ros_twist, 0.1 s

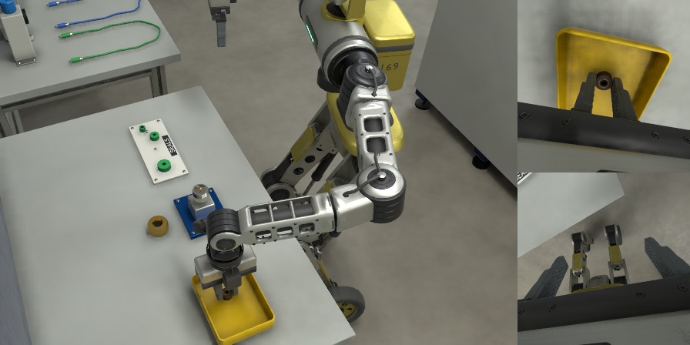R 323 -111 233, 0 0 -100, 0 -100 0, 110. L 391 523 26, 0 0 -100, -97 -23 0, 23. Base. Camera 456 1141 1054, -13 -67 -73, -99 17 2

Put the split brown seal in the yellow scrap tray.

right_twist: {linear: {x: 0.000, y: 0.000, z: 0.000}, angular: {x: 0.00, y: 0.00, z: 0.00}}
right_gripper: {position: 0.110}
left_twist: {linear: {x: 0.001, y: 0.001, z: -0.003}, angular: {x: 0.00, y: 0.00, z: 0.00}}
left_gripper: {position: 0.038}
cmd_vel: {linear: {x: 0.000, y: 0.000}, angular: {z: 0.00}}
